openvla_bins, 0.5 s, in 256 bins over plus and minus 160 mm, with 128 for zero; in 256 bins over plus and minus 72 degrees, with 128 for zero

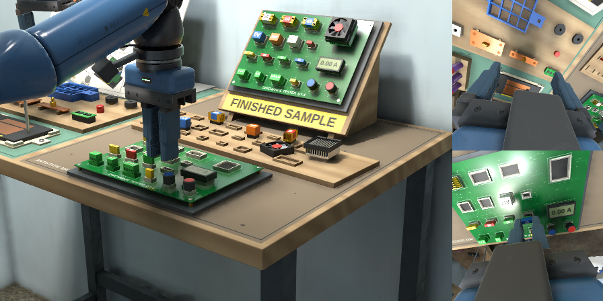R -93 -2 1047, 1 94 33, 77 20 -61, 18. L -333 -200 1381, 7 92 39, 90 11 -43, 94. Base. Camera 1217, -2 -94 -33

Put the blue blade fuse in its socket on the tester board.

128 132 126 128 128 128 0 128 128 128 128 128 128 255 128 128 128
